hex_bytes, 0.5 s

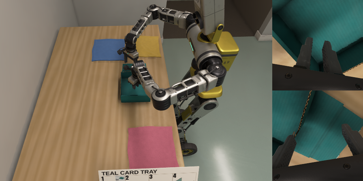R -42 1025 1035, -4 99 -9, -69 4 72, 84. L -4 1028 837, -9 99 10, 70 -1 71, 20. Base. Camera 1128, 0 79 61, 100 0 0

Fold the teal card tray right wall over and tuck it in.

6688F88227D67AAB943C088B8858A67498E3BC0D23800800800
